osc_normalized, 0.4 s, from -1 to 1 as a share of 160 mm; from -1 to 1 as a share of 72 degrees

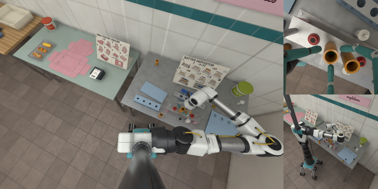R 265 -363 152, 1 -2 -100, -46 -89 1, 47, tips 0 -30 199, 26 15 199, -26 15 199. Base. Head 0 69. Camera 33 -11 1095, 36 1 -93, 0 -100 -1

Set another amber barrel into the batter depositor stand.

[0.017, 0.002, 0.086, 0.008, 0.001, 0.000, 0.45, 0.000, 0.000, 0.000, 0.000, 0.000, 0.000, 0.000, 0.000, 0.000, 0.000, 0.000, 0.000, 0.000, 0.000]
